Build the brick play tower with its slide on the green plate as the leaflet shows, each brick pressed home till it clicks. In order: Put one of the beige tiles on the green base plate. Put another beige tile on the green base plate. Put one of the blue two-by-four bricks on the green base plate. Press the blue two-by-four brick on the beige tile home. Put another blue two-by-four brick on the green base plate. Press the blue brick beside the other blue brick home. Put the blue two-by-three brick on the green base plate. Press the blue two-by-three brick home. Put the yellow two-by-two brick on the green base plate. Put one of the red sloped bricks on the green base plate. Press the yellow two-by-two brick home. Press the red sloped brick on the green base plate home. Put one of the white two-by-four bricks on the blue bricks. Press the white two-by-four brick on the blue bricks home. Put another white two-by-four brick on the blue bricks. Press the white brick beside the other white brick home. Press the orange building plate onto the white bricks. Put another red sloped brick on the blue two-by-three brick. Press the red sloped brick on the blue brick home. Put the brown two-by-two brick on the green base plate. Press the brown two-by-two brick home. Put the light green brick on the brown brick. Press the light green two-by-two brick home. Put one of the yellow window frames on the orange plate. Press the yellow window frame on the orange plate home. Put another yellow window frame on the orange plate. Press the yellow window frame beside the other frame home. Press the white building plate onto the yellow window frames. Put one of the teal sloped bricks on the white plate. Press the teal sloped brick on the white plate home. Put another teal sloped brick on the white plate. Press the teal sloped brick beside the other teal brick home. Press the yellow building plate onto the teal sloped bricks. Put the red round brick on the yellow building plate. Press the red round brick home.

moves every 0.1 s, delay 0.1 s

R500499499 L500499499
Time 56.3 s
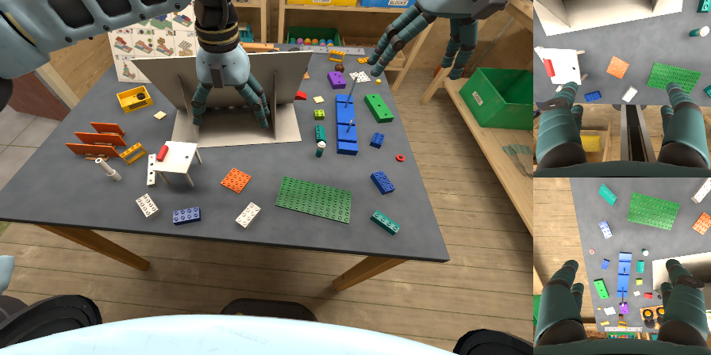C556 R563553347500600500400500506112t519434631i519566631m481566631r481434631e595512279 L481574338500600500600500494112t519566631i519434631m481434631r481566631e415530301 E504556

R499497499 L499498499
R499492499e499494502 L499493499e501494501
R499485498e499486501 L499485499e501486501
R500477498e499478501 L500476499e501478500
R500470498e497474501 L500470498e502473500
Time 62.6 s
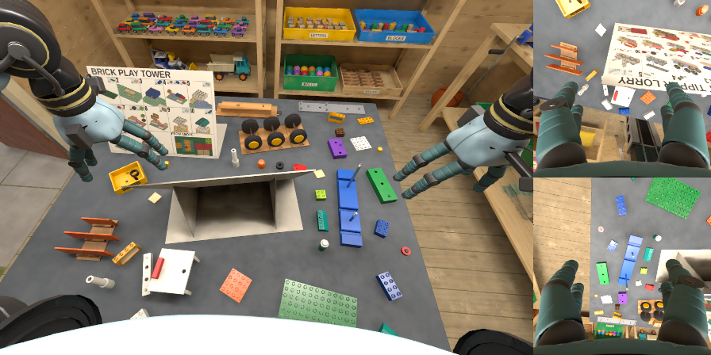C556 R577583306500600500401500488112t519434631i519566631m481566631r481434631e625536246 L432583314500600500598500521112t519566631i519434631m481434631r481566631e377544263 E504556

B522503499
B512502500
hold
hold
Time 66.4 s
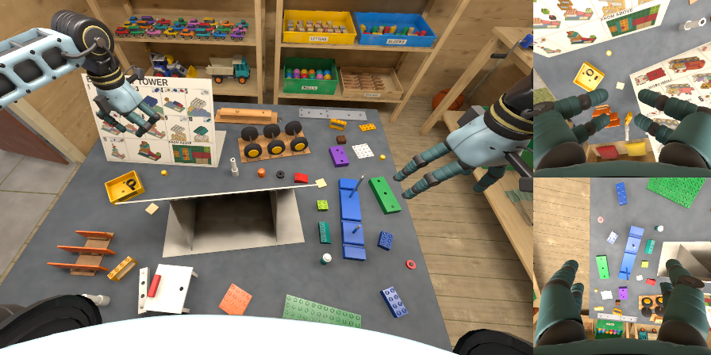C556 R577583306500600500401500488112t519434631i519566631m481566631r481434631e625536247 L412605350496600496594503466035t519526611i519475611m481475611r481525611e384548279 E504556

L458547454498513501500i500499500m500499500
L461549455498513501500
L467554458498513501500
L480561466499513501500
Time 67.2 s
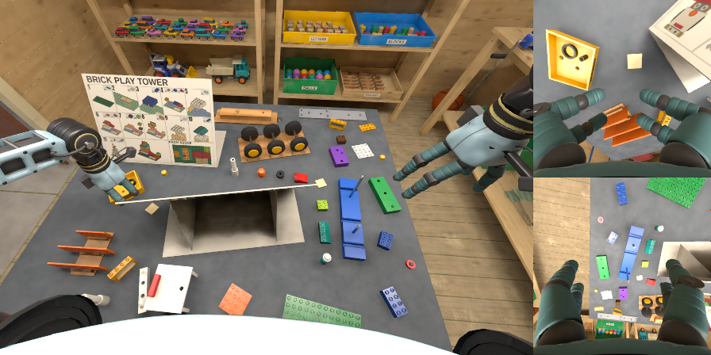C556 R577583306500600500401500488112t519434631i519566631m481566631r481434631e625536248 L397644327492600495579503439037t519527611i519473612m481473612r481526611e378556266 E504556

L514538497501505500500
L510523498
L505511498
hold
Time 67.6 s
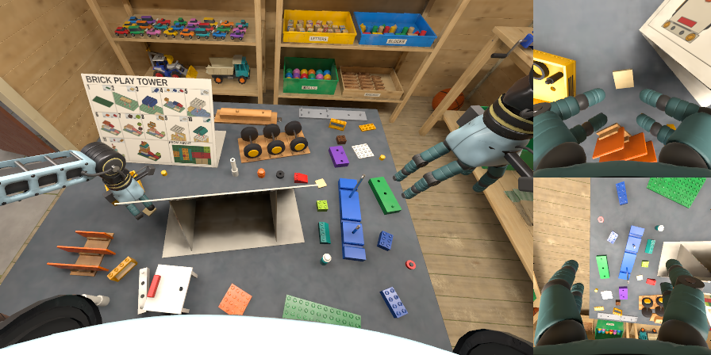C556 R577583306500600500401500488112t519434631i519566631m481566631r481434631e625536247 L401656326491600496576504435037t519527611i519473612m481473612r481526611e380559270 E504556

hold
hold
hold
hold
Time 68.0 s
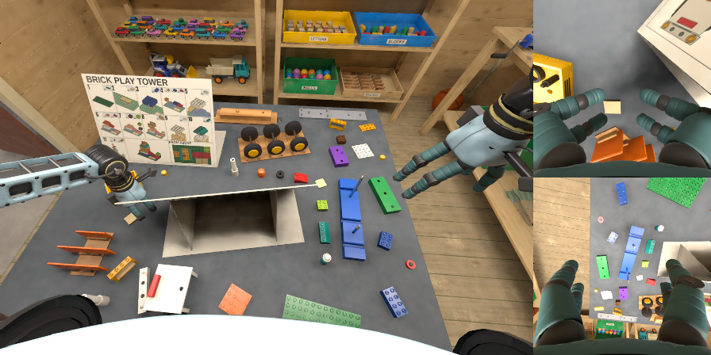C556 R577583306500600500401500488112t519434631i519566631m481566631r481434631e625536247 L401657326491600496576504435037t519527611i519473612m481473612r481526611e380559270 E504556

hold
L492495495500496500500
L484492492500490500500
L482491492499477500500
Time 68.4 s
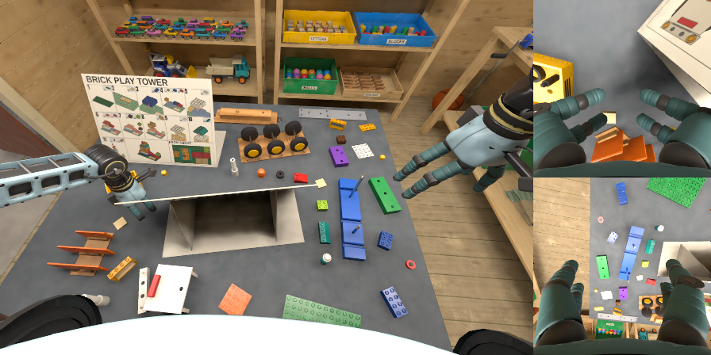C556 R577583306500600500401500488112t519434631i519566631m481566631r481434631e625536247 L400656325491600496577504436037t519527611i519473612m481473612r481526611e379558268 E504556

L487493494499463499500
L491495495499451499500
L493496496500444499500
L492496496500441499500
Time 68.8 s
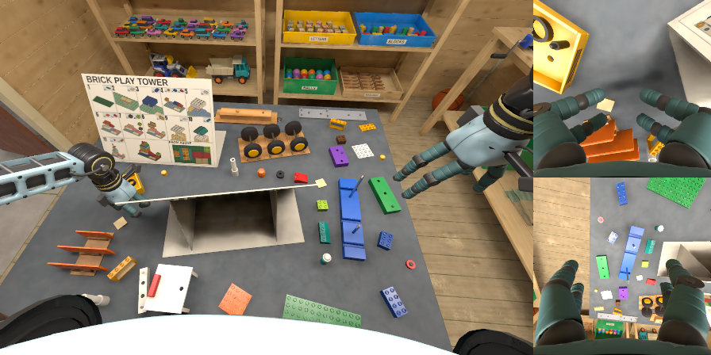C556 R577583306500600500401500488112t519434631i519566631m481566631r481434631e625536247 L395654324495600492597503475037t519527611i519473612m481473612r481526611e378558266 E504556

L492496496500440498500
L492496495500440498500
L492496495501440499500
L492496496501440499500
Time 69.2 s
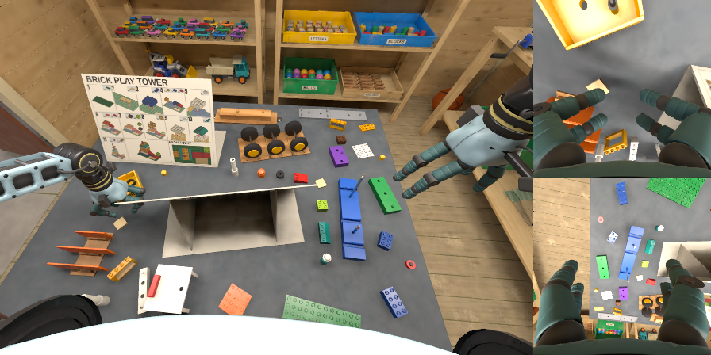C556 R577583306500600500401500488112t519434631i519566631m481566631r481434631e625536247 L393653322503600492590501543037t519527611i519473612m481473612r481526611e376557263 E504556

L493496495501440499500
L492496495501440499500
L493497495502439499500
L493498495502439500500
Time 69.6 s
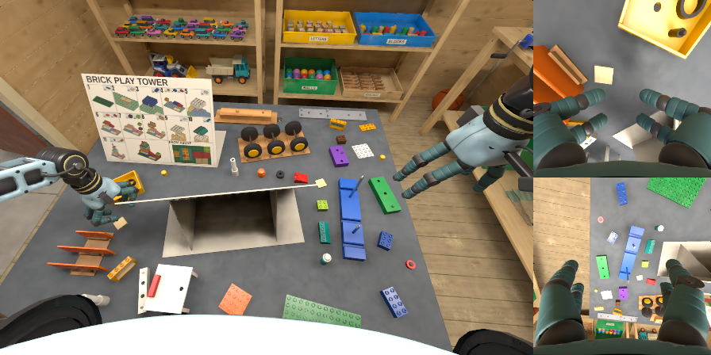C556 R577583306500600500401500488112t519434631i519566631m481566631r481434631e625536247 L390651321508600497540499591037t519527611i519473612m481473612r481526611e375556257 E504556

L493499495502440500500
L494501496501445500500
L496504496501451500500
L498510497501464500500
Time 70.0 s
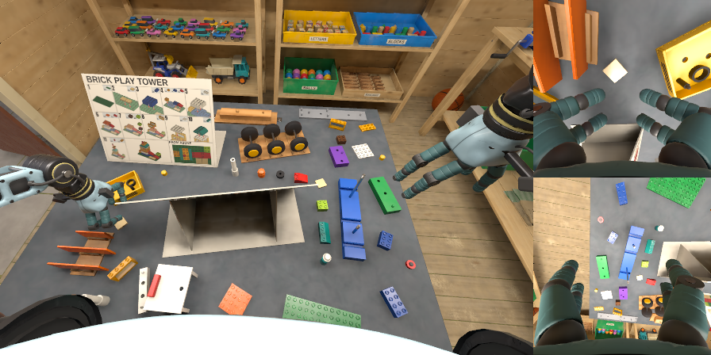C556 R577583306500600500401500488112t519434631i519566631m481566631r481434631e625536248 L388652320507600505474497596037t519527611i519473612m481473612r481526611e374555254 E504556

L499515498501477500500
L500513499500488500500
L500507499
hold
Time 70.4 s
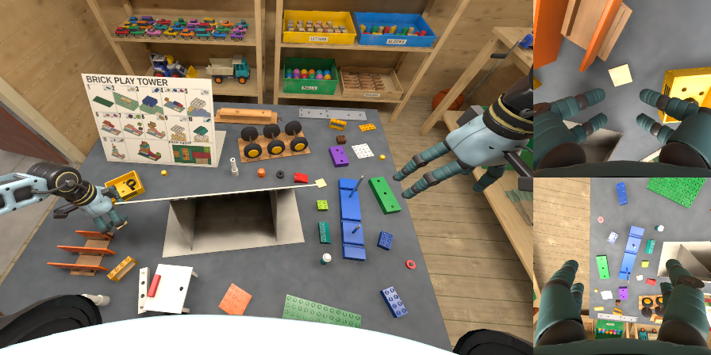C556 R577583306500600500401500488112t519434631i519566631m481566631r481434631e625536247 L387656320506600507449497586037t519527611i519473612m481473612r481526611e374556255 E504556

L500500499
hold
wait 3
L501500500
hold
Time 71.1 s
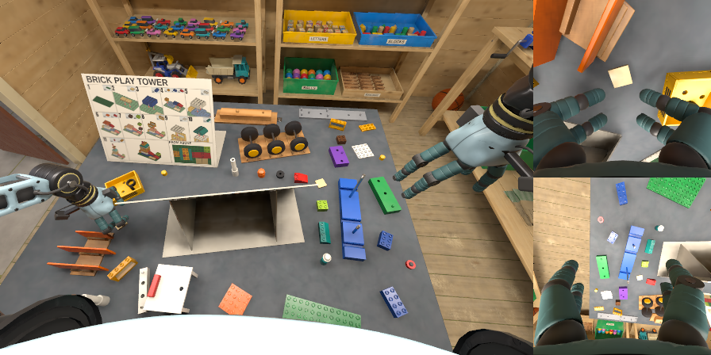C556 R577583306500600500401500488112t519434631i519566631m481566631r481434631e625536247 L387656320506600507448497585037t519527611i519473612m481473612r481526611e374556255 E504556

hold
hold
L500506498
L500513498
L500519498501501501500
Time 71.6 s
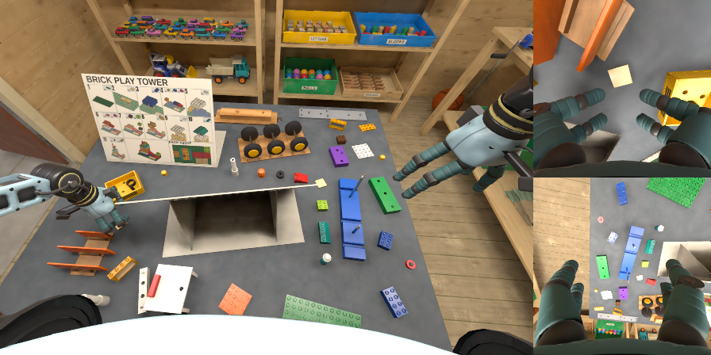C556 R577583306500600500401500488112t519434631i519566631m481566631r481434631e625536248 L388657320506600507448497585037t519527611i519473612m481473612r481526611e374557256 E504556

L500521498
L500519498
L500515498500500500500
L501511499
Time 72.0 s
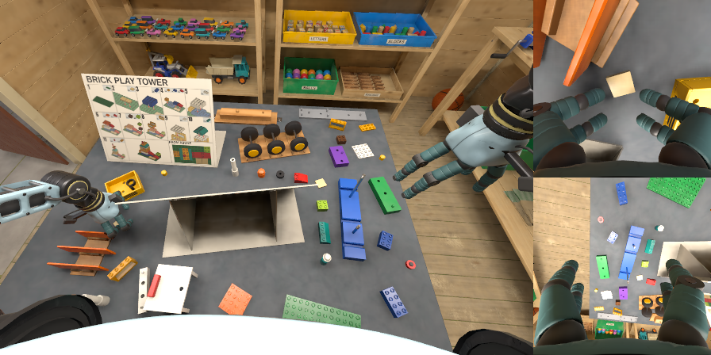C556 R577583306500600500401500488112t519434631i519566631m481566631r481434631e625536247 L387664319505600508449496586037t519527611i519473612m481473612r481526611e375559258 E504556

L501507499
L500505499
hold
hold
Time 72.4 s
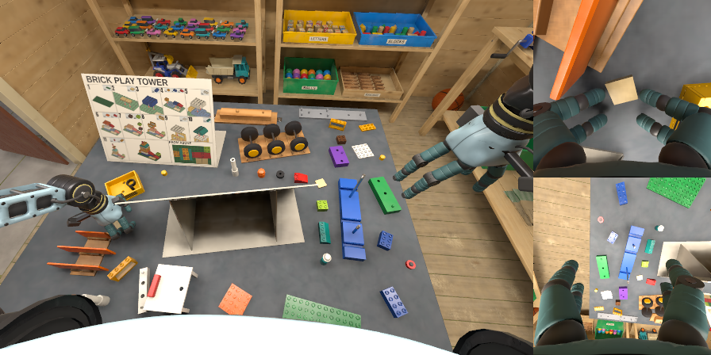C556 R577583306500600500401500488112t519434631i519566631m481566631r481434631e625536247 L387667319505600508449496586037t519527611i519473612m481473612r481526611e376560260 E504556

L501500499t500497498i500502498m500502498r500498498
hold
Lt500497498i500502498m500502498r500498498
Lt500496499i500503499m500503499r500497499
Lt500495500i500504499m500504499r500496499
Lt500495500i500504500m500504500r500496500
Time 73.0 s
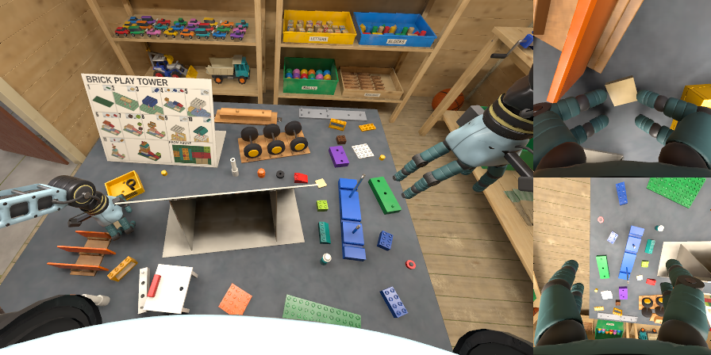C556 R577583306500600500401500488112t519434631i519566631m481566631r481434631e625536247 L388667319505600508449496586029t519521609i519477609m481477609r481523609e376560260 E504556

Lt500495500i500505500m500505500r500495500
Lt500499500i500505500m500505500r500495500
Lt500501500i500500499m500505500r500495500
Lm500505500r500495500
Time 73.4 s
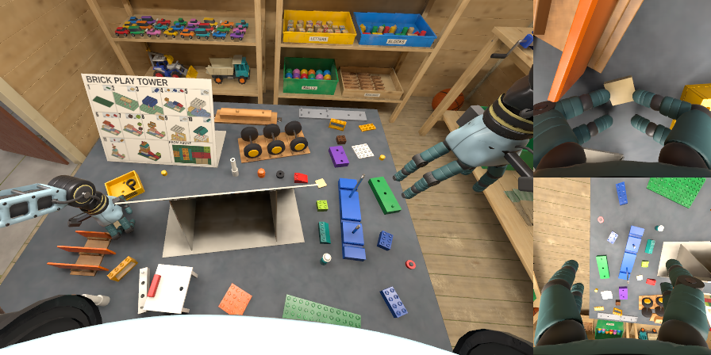C556 R577583306500600500401500488112t519434631i519566631m481566631r481434631e625536248 L388667319505600508449496586024t519520610i519480610m481482609r481518609e376560260 E504556

L500500500m500505500r500495500
Lm500505500r500495500
Lm500505500r500495500
Lm500505500r500495500
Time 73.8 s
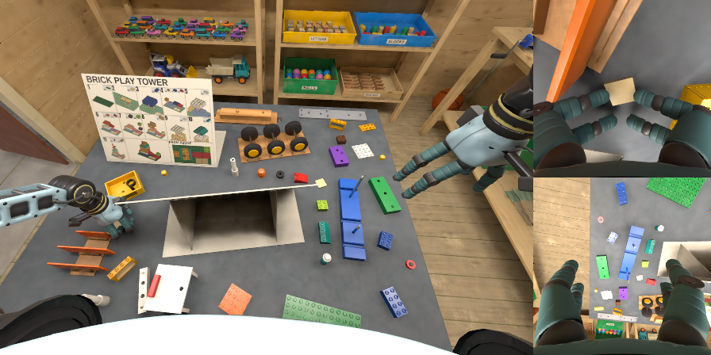C556 R577583306500600500401500488112t519434631i519566631m481566631r481434631e625536247 L388667320505600508449496586025t519520609i519478609m481488609r481512609e376560260 E504556

Lm500505500r500495500
Lm500505500r500495500
Lm500505500r500495500
Lt500498499i500502500m500502499r500499499
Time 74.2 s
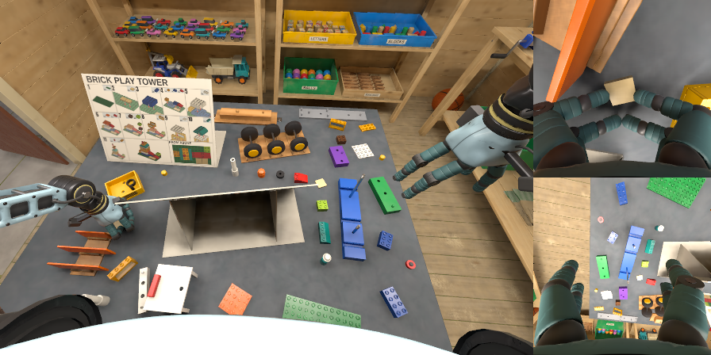C556 R577583306500600500401500488112t519434631i519566631m481566631r481434631e625536248 L388667320505600508449496586025t519520609i519478609m481493610r481507609e376560260 E504556

Lt500496498i500505498m500503497r500497497
hold
Lm500503497
Lt500497499i500503499r500497498
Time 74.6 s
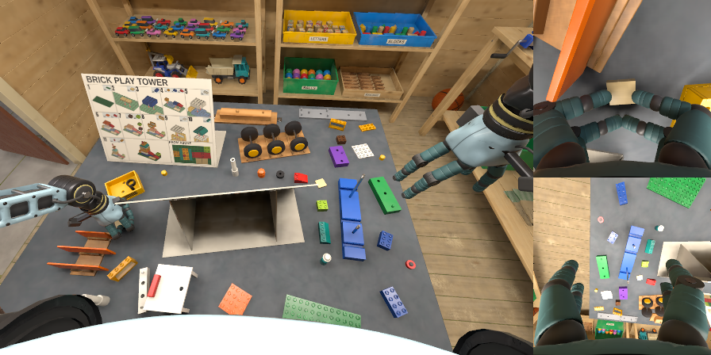C556 R577583306500600500401500488112t519434631i519566631m481566631r481434631e625536247 L388667320505600508449496586020t519518608i519481608m481494608r481506608e376560260 E504556

hold
hold
Lm500503498
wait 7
L500500499
R503494502500498500500t500512500i500488500m500488500r500512500 L500498499
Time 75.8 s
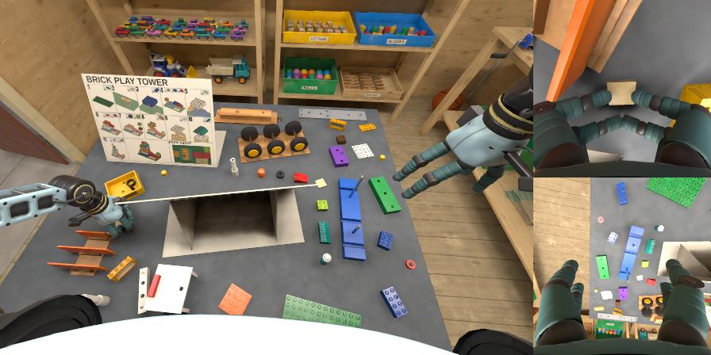C556 R577583306500600500401500488112t519434631i519566631m481566631r481434631e625536247 L388667320505600508449496586020t519517609i519481608m481494608r481506608e376560260 E504556

R508485508500494500500 L500496499
R517480519501484500500t500511500i500489500m500489500r500511500 L500492499
R527483531502470500500t500510499i500490499m500490499r500510499 L500490499
R536490542503456501500t500511498i500490499m500490499r500510499 L500487499
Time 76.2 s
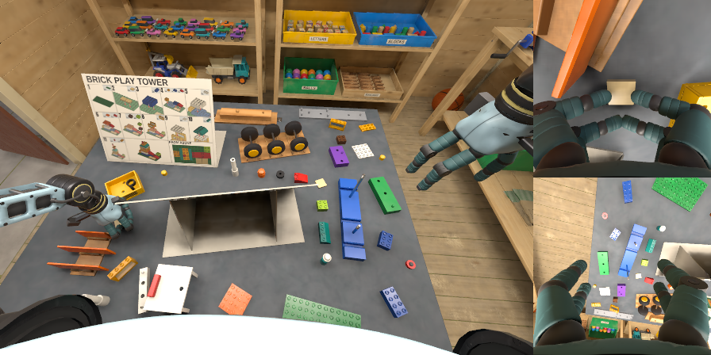C556 R581578312500600501404500472088t519448631i519553632m481553632r481447632e625534249 L388665320505600508449496586020t519517608i519481608m481494608r481506608e376559259 E504556

R543496549503446502500t500511494i500489496m500489496r500511496 L501485499
R547498553504441502500t500515485i500488488m500488488r500512488e491490523 L503479499
R549500555504439502500t500516483i500483482m500483482r500517482 L508471499
R549500556504439502500t500512486i500486484m500486484r500514484 L513460500
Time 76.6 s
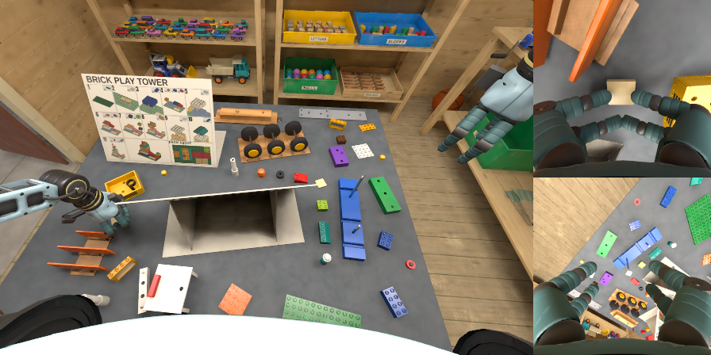C556 R596577330495600501440498420054t519467618i519537622m481537622r481463622e622532256 L388659319505600508449496586020t519517608i519481608m481494608r481506608e374557255 E504556

R548500556503439503500t500499500i500496498m500496498r500503498 L517450501500502500500
R543504557503440503500t500507497i500488496m500488496r500512496 L520441502
R532512557502440503500t500502499i500497499m500497499r500503499 L522435504500503499500
R511522551502440503500t500511493i500487492m500487492r500514492 L523431507500503499500
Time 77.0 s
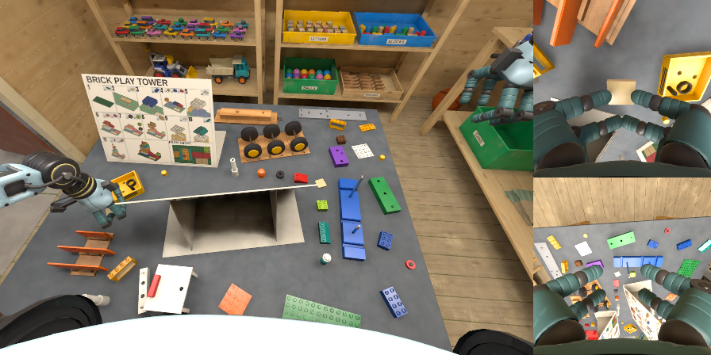C556 R610578349490599498507498400035t519474613i519525615m481525615r481475615e611531274 L394640320505600508450495587020t519517608i519481608m481494608r481506608e373552249 E504556

R484533539501440502500t500512492i500482488m500482488r500518488 L523429510499503499500
R461541526501439502500t500499500i500502499m500502499r500498499 L523428512499503500500
R448545516500439502500t500493502i500509501m500509501r500491501 L523427514499503500500
R443545510498439502500 L525427514500504500500
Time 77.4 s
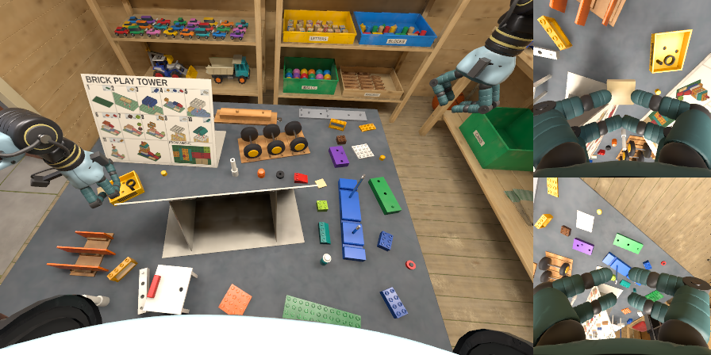C556 R601591360491599490570499429027t519477610i519520610m481520610r481480610e599537289 L402616324505600508453495588020t519517608i519481608m481494608r481506608e373550248 E504556

R441545508497439502500 L528428512
R441545508497439502500 L535432504499503499500
R441545508497439502500 L543439492499503499500
R441545507497439501500 L548451480499504499500
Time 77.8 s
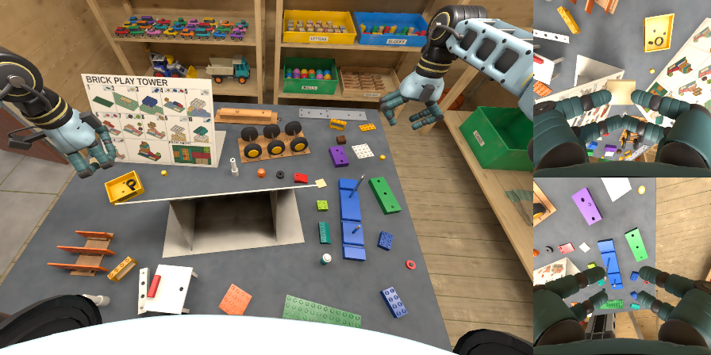C556 R581606363499598482600499492037t519473611i519527611m481527611r481473611e587544296 L413594327506600508456495590020t519517608i519481608m481494608r481506608e374549255 E504556

R440544506497439500500 L549465470
R443546505497439499500 L544478467500503500500
R446550502497439498500 L537488469
R454555497497439498500e465522505 L527495475
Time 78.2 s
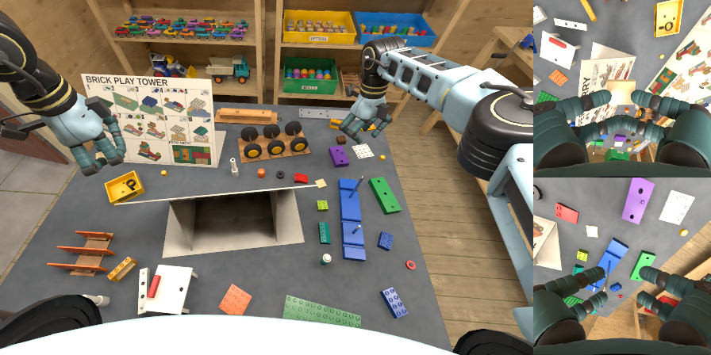C556 R562622365514597482580500560037t519473611i519527611m481527611r481473611e572553301 L428584318505600508459494591020t519517608i519481608m481494608r481506608e375548258 E504556

R465561490498440498500 L517498485e502498503
R477562484499442498500 Le502498502
R488559480499446498500 L504499497
R495553479500456498500
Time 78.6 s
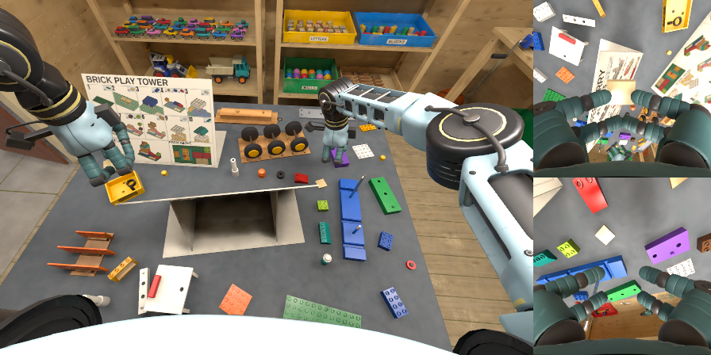C556 R553643361526596494524500597037t519473611i519527611m481527611r481473611e569558301 L432584314506600508460495591020t519517608i519481608m481494608r481506608e375548258 E504556

R499544481500469499500
R500532486500482500500
R500518491
hold
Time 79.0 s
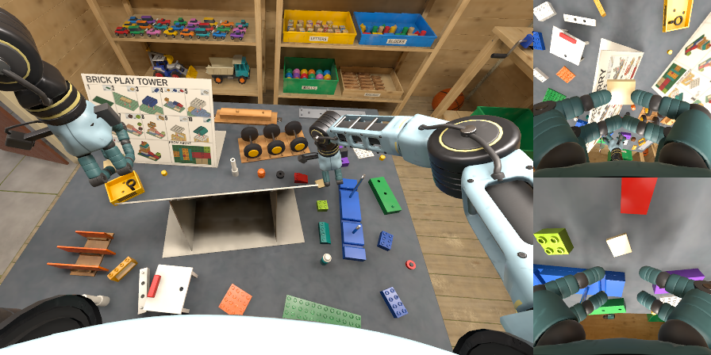C556 R552655357528596501495500600037t519473611i519527611m481527611r481473611e571562300 L432584314506600508460495591020t519517608i519481608m481494608r481506608e375548258 E504556

hold
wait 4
R502499499 L502499498
hold
hold
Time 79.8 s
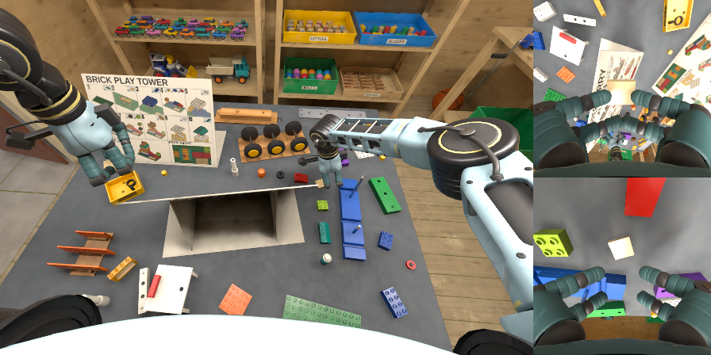C556 R552655357527596501495500600037t519473611i519527611m481527611r481473611e572562300 L432584314506600508460496591020t519517608i519481608m481494608r481506608e375548258 E504556

R501500499
hold
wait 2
R500506499
R500513499 Li500504498r500496498
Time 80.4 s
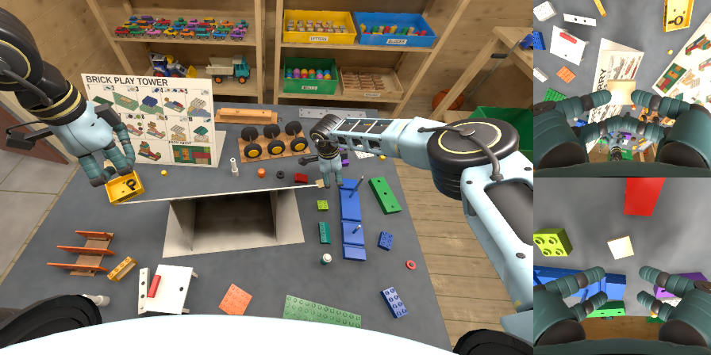C556 R552656357527596501495500600037t519473611i519527611m481527611r481473611e571563300 L432584314506600508460496591020t519517608i519481608m481494608r481506608e375548258 E504556

R500519498
R500520498
R500519498
R500515499
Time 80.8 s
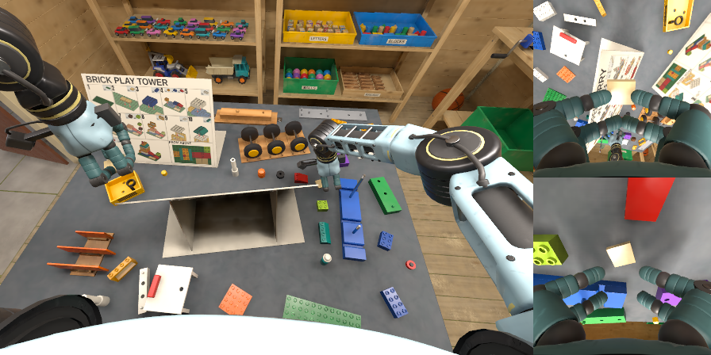C556 R552662357527596501495500600037t519473611i519527611m481527611r481473611e568568300 L432584314506600508460495591020t519517608i519481608m481494608r481506608e375548258 E504556

R501510499
R501507499
R501505499
hold
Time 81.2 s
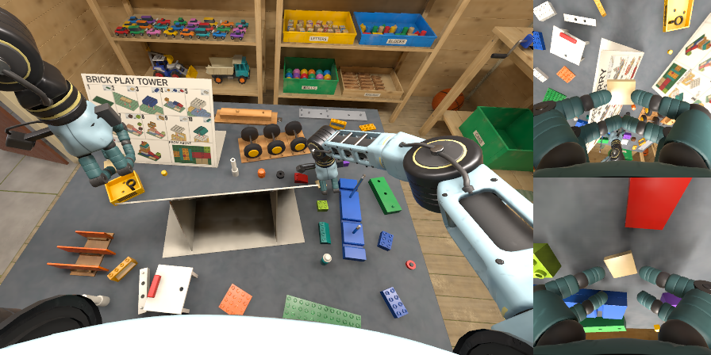C556 R552666357527596501495500600037t519473611i519527611m481527611r481473611e566570299 L432584314506600508460495591020t519517608i519481608m481494608r481506608e375548258 E504556

hold
Rt500503498i500497498m500497498r500503498
hold
R501500499t500503498i500497498m500497498r500503498
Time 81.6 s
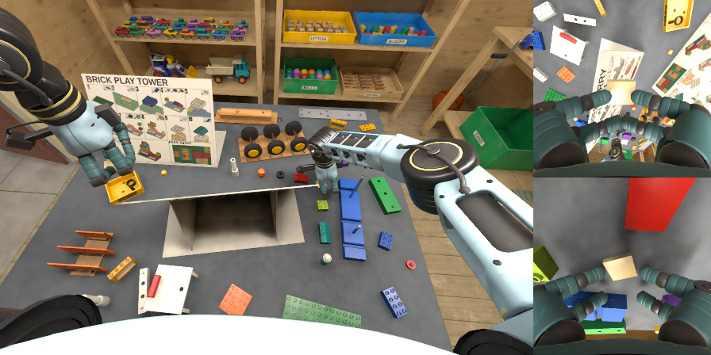C556 R552666357527596501495500600033t519475609i519525610m481525610r481475610e566571299 L432584314506600508460496591020t519517608i519481608m481494608r481506608e375548258 E504556

Rt500505500i500496499m500496499r500504499
Rt500505500i500495500m500495500r500505500
Rt500505500i500495500m500495500r500505500
Rt500499500i500499500m500495500r500505500
